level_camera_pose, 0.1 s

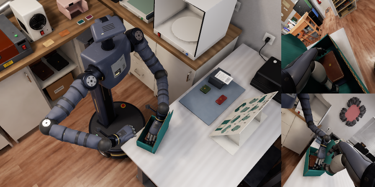R -78 1365 664, 31 91 28, 69 -42 59, 17, tips 15 24 125, 15 69 125, 6 43 75, -10 40 66, -22 39 59. L 61 1589 760, 0 100 0, 47 -1 89, 96, tips 15 22 118, 21 -115 119, 4 -115 120, -13 -116 116, -28 -113 96. Base. Camera 2418, -1 82 57, 100 1 0
R481841416531591528569458559017t500500500i500500500m500500500r500500500l500500500 L515897440500600500547499589096t500500500i500500500m500500500r500500500l500500500 B500500500

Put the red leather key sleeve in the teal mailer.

Rt500500499l501500500 L515888441t500501499
